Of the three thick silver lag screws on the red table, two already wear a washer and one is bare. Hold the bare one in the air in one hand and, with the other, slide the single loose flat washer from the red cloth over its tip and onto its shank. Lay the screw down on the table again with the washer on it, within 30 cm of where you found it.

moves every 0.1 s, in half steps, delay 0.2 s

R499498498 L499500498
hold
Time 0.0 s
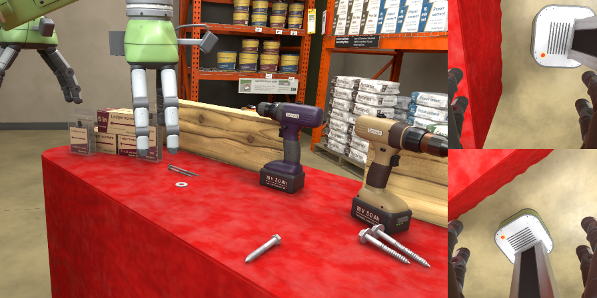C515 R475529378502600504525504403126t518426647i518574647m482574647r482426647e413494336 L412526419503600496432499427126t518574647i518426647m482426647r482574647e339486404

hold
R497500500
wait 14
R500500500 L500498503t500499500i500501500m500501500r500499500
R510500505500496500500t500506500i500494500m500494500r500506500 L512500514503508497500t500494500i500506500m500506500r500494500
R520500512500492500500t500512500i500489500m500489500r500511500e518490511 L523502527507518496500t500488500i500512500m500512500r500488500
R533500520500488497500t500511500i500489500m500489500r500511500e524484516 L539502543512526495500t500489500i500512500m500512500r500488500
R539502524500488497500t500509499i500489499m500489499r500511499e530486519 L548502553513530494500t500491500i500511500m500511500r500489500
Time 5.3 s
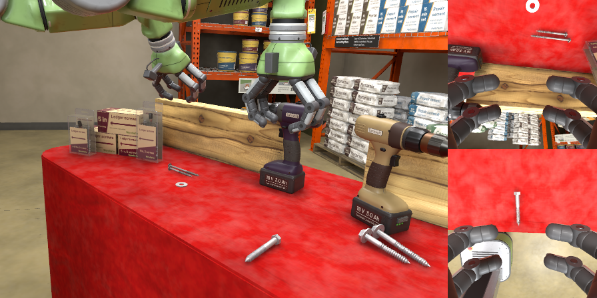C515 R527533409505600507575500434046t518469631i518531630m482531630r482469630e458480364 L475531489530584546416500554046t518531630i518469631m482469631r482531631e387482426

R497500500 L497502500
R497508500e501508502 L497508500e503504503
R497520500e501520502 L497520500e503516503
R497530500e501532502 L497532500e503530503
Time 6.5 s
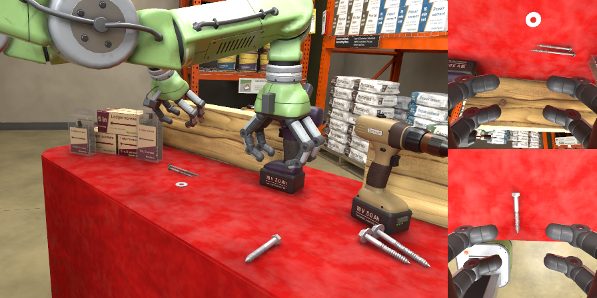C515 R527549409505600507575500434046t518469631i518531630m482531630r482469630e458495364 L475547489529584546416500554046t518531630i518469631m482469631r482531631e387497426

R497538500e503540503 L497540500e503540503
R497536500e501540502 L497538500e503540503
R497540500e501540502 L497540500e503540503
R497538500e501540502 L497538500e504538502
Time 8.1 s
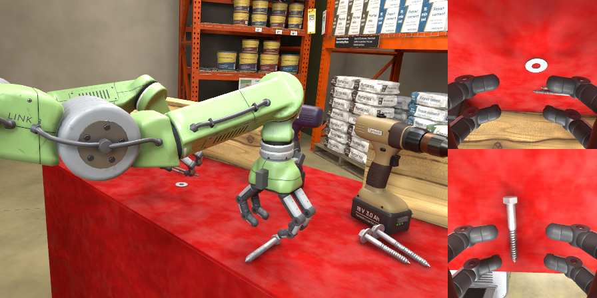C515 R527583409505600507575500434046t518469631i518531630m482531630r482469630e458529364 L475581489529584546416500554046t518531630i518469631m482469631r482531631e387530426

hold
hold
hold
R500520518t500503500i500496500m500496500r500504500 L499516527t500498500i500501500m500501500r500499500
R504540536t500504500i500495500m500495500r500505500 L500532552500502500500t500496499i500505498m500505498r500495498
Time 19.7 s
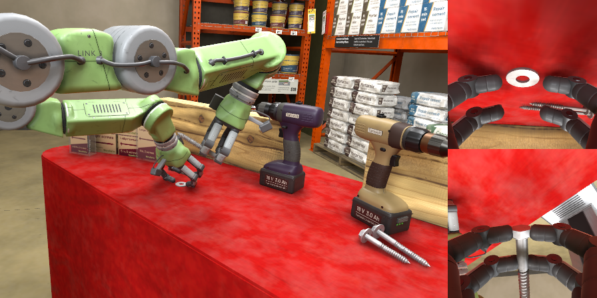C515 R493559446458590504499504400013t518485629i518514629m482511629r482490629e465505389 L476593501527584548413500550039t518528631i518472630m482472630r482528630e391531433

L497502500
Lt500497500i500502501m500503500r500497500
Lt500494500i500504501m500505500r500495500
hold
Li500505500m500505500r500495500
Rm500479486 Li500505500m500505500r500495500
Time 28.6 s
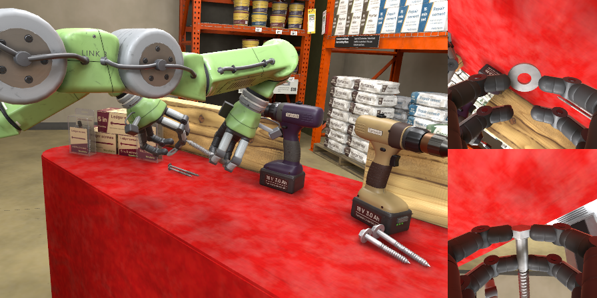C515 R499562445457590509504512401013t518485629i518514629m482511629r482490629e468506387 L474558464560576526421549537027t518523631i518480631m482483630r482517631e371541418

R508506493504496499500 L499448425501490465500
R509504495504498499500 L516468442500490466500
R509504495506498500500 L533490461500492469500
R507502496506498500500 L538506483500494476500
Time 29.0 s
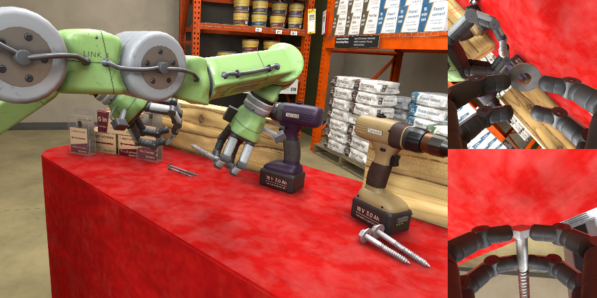C515 R501564444457590512507516402013t518485629i518514629m482511629r482490629e469507386 L474545446577555532436570531027t518523631i518480631m482483630r482517631e360547410

R505502496 L530514498501496486500
R500500497502498499500 L515510503
L503502500500500497500
hold
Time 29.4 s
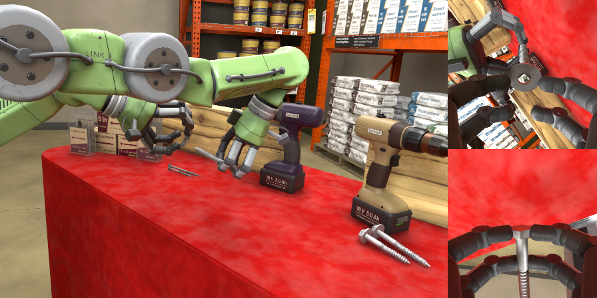C515 R503565443457589514508519402013t518485629i518514629m482511629r482490629e471507385 L481546443582544536445579529027t518523631i518481631m482483630r482517631e360550408

hold
hold
R497498500
L500502500
L504504499500502497500
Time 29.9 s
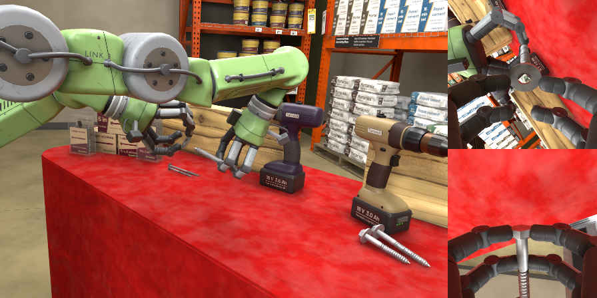C515 R503565443457589514509520402013t518485629i518514629m482511629r482490629e471507385 L481546443583543536446579529027t518523631i518481631m482483630r482517631e360550408

L507508499500502494500
L510510499
L514510498
L517510501
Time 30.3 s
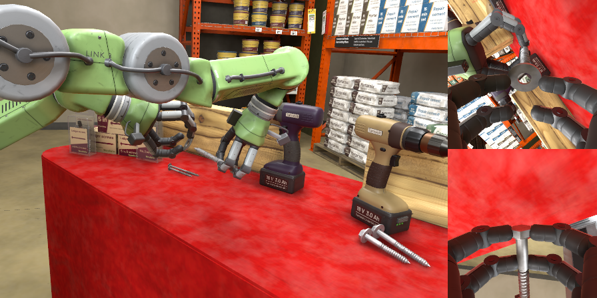C515 R503565444457589514509520402013t518485629i518514629m482511629r482490629e471507385 L483548443584542535447580529027t518523631i518481631m482483630r482517631e360550408

L515510503
L514508504
L515508503
L517510504
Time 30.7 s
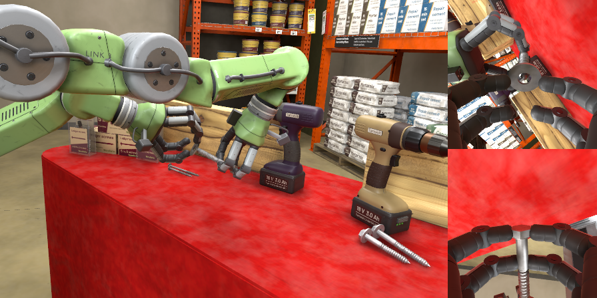C515 R503565444457589514509520402013t518485629i518514629m482511629r482490629e471507385 L486550443584542535448580529027t518523631i518481631m482483630r482517631e362551409

L520510504
L520510504
L522512505
L525514505
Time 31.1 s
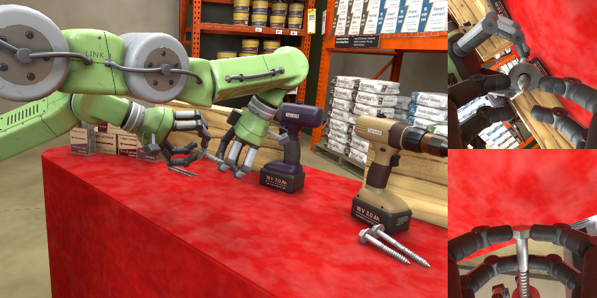C515 R503565444457589514509520402013t518485629i518514629m482511629r482490629e471507385 L491553444584542535448580529027t518523631i518481631m482483630r482517631e365550409

L524512506
L517510504
L510504502
hold
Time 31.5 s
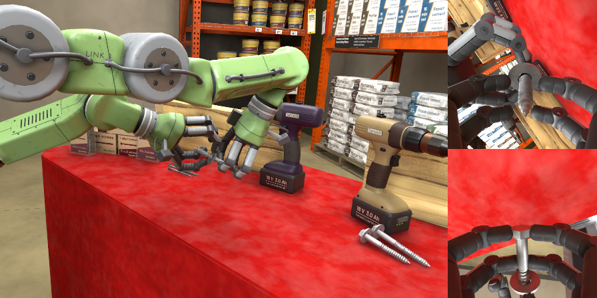C515 R503565444457589514509520402013t518485629i518514629m482511629r482490629e471507385 L496556445584542535448580529027t518523631i518481631m482483630r482517631e370550410

hold
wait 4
L494498500
hold
L497498500
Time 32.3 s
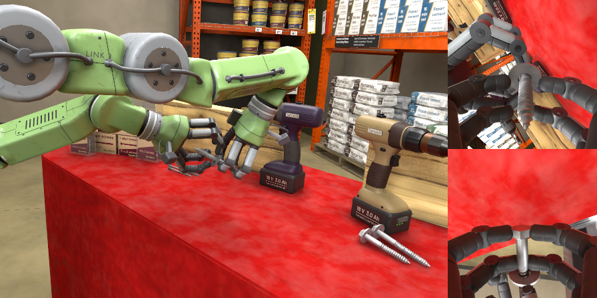C515 R503565444457589514509520402013t518485629i518514629m482511629r482490629e471507385 L498556446584542535448580529027t518523631i518481631m482483630r482517631e371549410

hold
Li500502499
Lt500499500i500501500
Lt500501500i500499500
Lt500502500i500498500m500498500r500502500
Lt500503500i500497500m500497500r500503500
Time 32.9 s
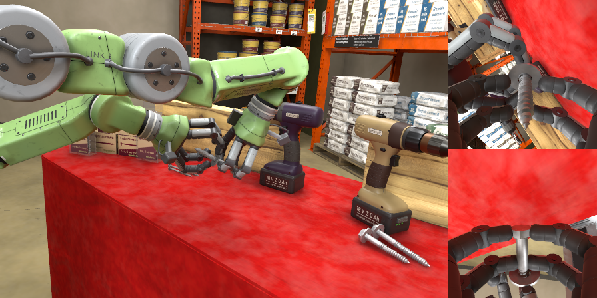C515 R503565444457589514509520402013t518485629i518514629m482511629r482490629e471507385 L497556446584542535448580529027t518523631i518481631m482483630r482517631e371549410

Lt500504500i500495500m500493500r500507500
Lt500508501i500490499m500489500r500511500
Lt500509503i500488501m500487502r500513502
Lt500506501i500491501
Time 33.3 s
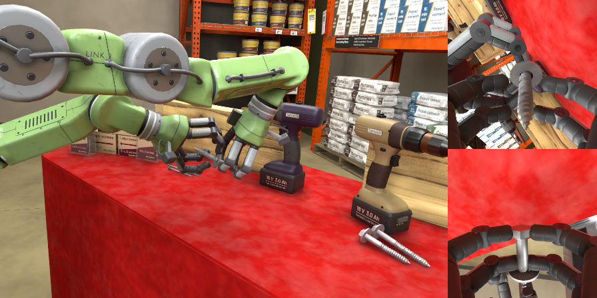C515 R503565444457589514509520402013t518485629i518514629m482511629r482490629e471507385 L497556446584542535448580529032t518526631i518478631m482480630r482520631e371549410

Lt500502500m500494502
hold
hold
L480490496
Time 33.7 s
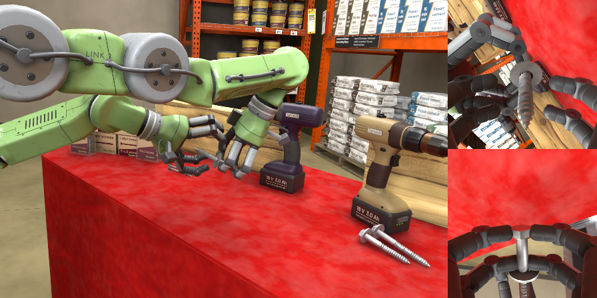C515 R503565444457589514509520402013t518485629i518514629m482511629r482490629e471507385 L497556446584542535448580529051t518534632i518467632m482468632r482533633e371549410

L464480492
L450470488
L440464485
L434466485500502503500
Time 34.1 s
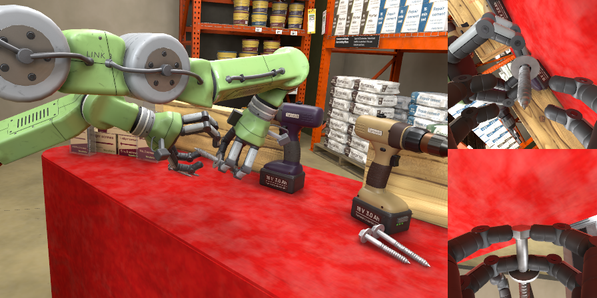C515 R503565444457589514509520402013t518485629i518514629m482511629r482490629e471507385 L494555445584542535448580529051t518534632i518467632m482467632r482533633e368550410

R499498496 L432472485500502506500
R507508486499494493500 L429476485500504513500
R518520474498488486500 L425480483500504518500
R526532462496484477500 L423484481500506524500
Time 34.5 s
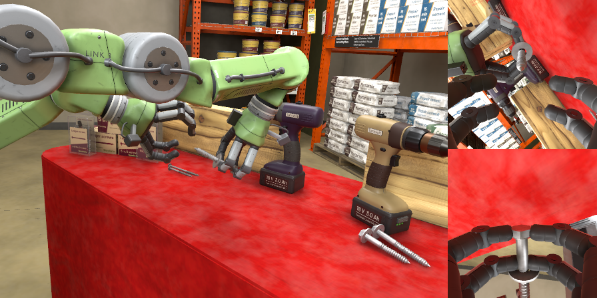C515 R503565443457589514509520402013t518485629i518514629m482511629r482490629e471507385 L481548442583543534447579530051t518534632i518467632m482467632r482533633e359551408

R532540454495480473500 L421490481501508528500
R535544449495478470500 L416492479500508531500
R536544450495478470500 L416494479499508533500
R536546450495478470500 L423494481498508531500
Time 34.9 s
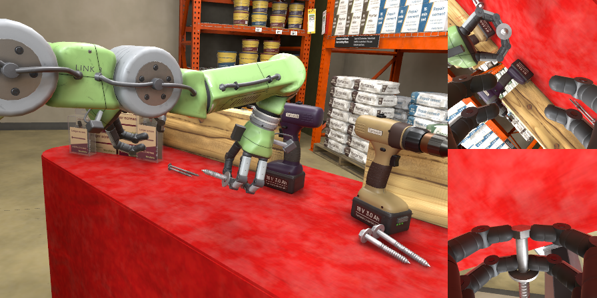C515 R509572436469595508522515404013t518485629i518514629m482511629r482490629e468512382 L465545438577556531436570533051t518534632i518467632m482467632r482533633e351549407

R535548452495478470500 L440496485498506525500
R532554457496482474500 L464498492500504516500
R524556466497488481500 Le494484500
R514550480498492489500e491530489
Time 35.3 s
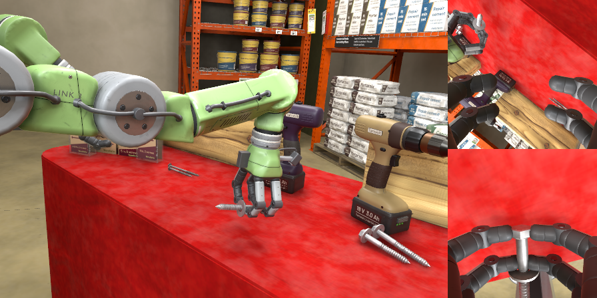C515 R518584425492600501541504409013t518485629i518514629m482511629r482490629e464521377 L449545434565572526425555536051t518534632i518467632m482467632r482533633e346545406

R505540490e496524495 Le500494500
R499528496
R500512500
R497506500
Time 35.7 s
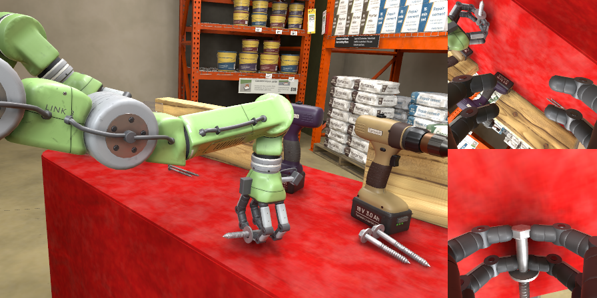C515 R522594421498600499546500411013t518485629i518514629m482511629r482490629e462528374 L448545434564572526424554537051t518534632i518467632m482467632r482533633e346543406

hold
hold
hold
hold
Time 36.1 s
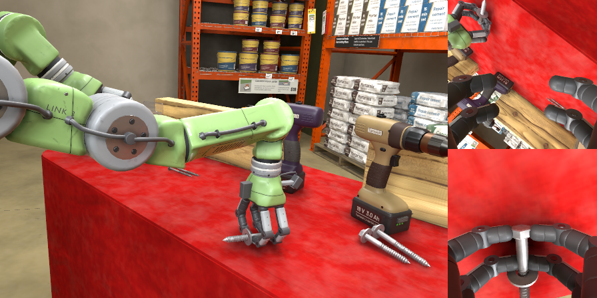C515 R522595421499600500546500411013t518485629i518514629m482511629r482490629e462529374 L448545434564572526424554537051t518534632i518467632m482467632r482533633e345543406

hold
R497496500
hold
hold
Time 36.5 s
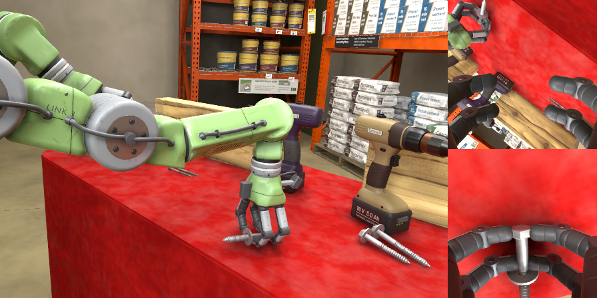C515 R522595421499600500546500411013t518485629i518514629m482511629r482490629e462529374 L448545434564572526424554537051t518534632i518467632m482467632r482533633e345543406

hold
Rt500514490i499479487
Rt500511494i500484491m500483490r500516490
Rt500504498i500494497m500494497r500506497
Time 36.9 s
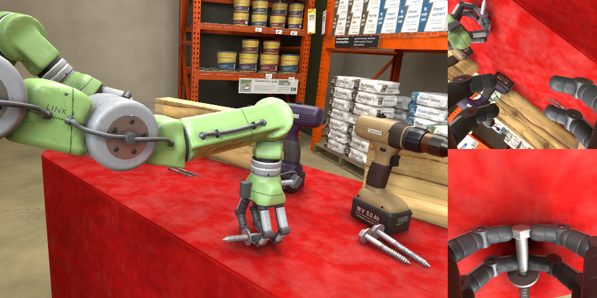C515 R522595421499600500546500411013t518485629i518514629m482511629r482489629e462529374 L448545434564572526424554537051t518534632i518467632m482467632r482533633e345543406

Rt500499500i500500501m500499500r500500501
Rt500499500i500501500m500501500r500499500
Rt500498500i500502500m500501499r500499499
Rt500498500i500502500m500502499r500499499
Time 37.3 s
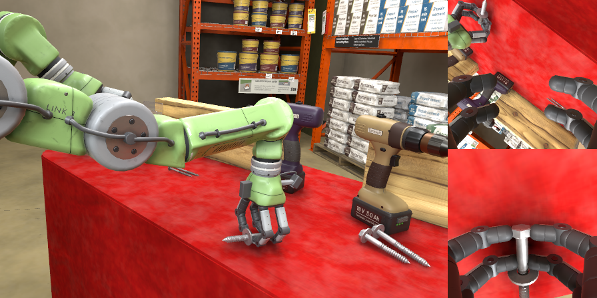C515 R522595421499600500546500411015t518484629i518515629m482512630r482488631e462529374 L448545434564572526424554537051t518534632i518467632m482467632r482533633e345543406

Rt500494500i500506500m500507499r500493499
Rt500491502i500511501m500514500r500486500
Rt500494501i500509501m500511500r500488500
Ri500504501m500507501r500493501
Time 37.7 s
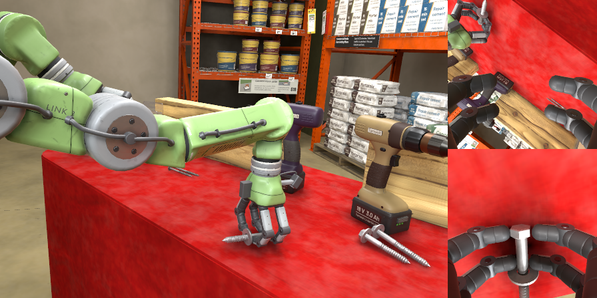C515 R522595421499600500546500411023t518480629i518519629m482516630r482484630e462529374 L448545434564572526424554537051t518534632i518467632m482467632r482533633e345543406

hold
hold
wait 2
R497484500
R497466500
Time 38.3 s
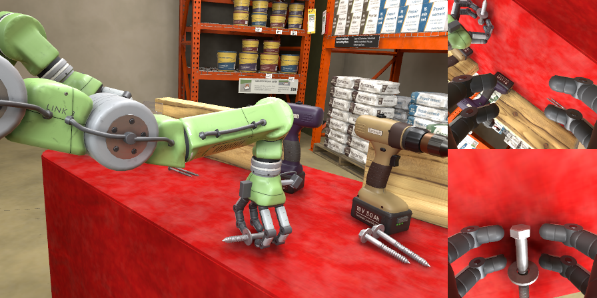C515 R522595421499600500546500411034t518475630i518525630m482525631r482475631e462529374 L448545434564572526424554537051t518534632i518467632m482467632r482533633e345543406

R496448498502500496500
R492442494505500493500
R485438489508500488500
R477438483513500484500
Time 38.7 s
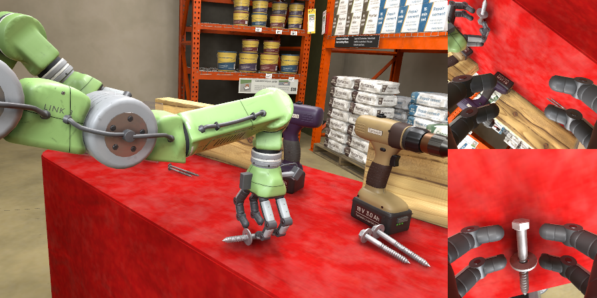C515 R522589421500600500546500411034t518475630i518525630m482525631r482475631e461528373 L448545434564572526424554537051t518534632i518467632m482467632r482533633e345543406

R472438479516500479500
R471442478519500476500
R471444478520500475500
R472446477519500476500
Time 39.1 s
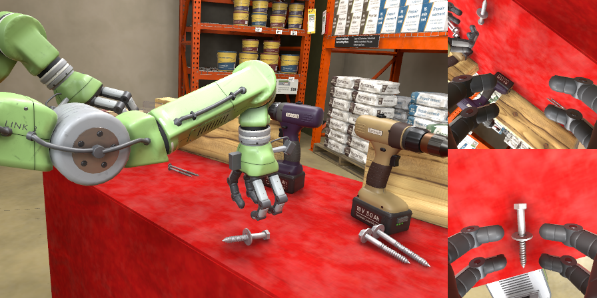C515 R518576418512599509546503411034t518475630i518525630m482525631r482475631e452533366 L448545434564572526424554537051t518534632i518467632m482467632r482533633e345543406

R475454480516500479500
R480464486513500484500
R488480492508500491500
hold
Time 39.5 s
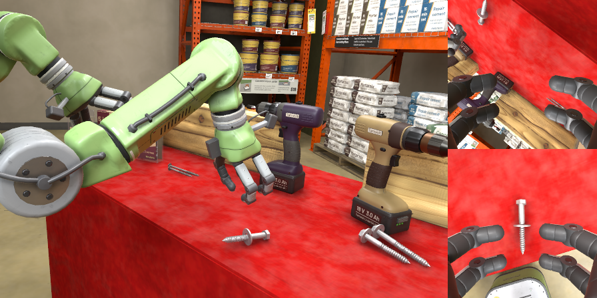C515 R513565414529593523547507412034t518475630i518525630m482525631r482475631e440540357 L448545434564572526424554537051t518534632i518467632m482467632r482533633e345543406

hold
hold
hold
hold
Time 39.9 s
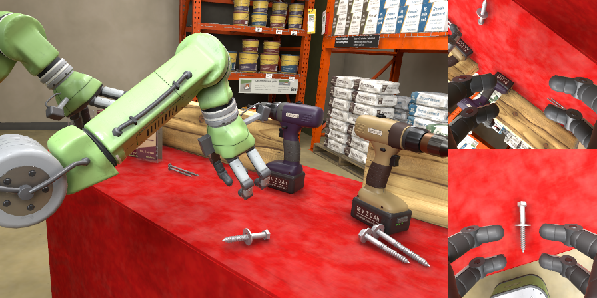C515 R512563413533591526547508412034t518475630i518525630m482525631r482475631e437541355 L448545434564572526424554537051t518534632i518467632m482467632r482533633e345543406

hold
hold
hold
hold
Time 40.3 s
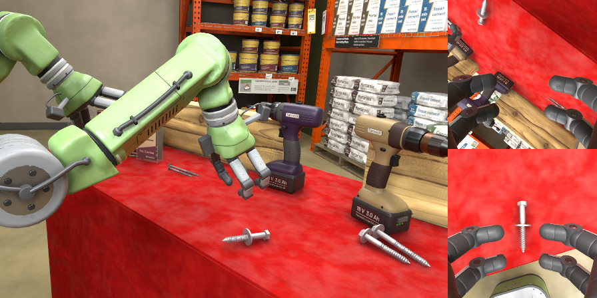C515 R512563413533591526547508412034t518475630i518525630m482525631r482475631e437541355 L448545434564572526424554537051t518534632i518467632m482467632r482533633e345543406

hold
hold
hold
hold
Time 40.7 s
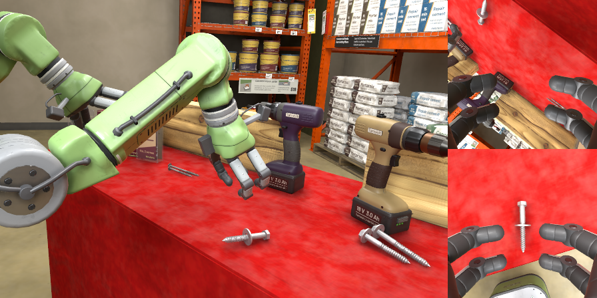C515 R512563413533591526547508412034t518475630i518525630m482525631r482475631e437541355 L448545434564572526424554537051t518534632i518467632m482467632r482533633e345543406

done
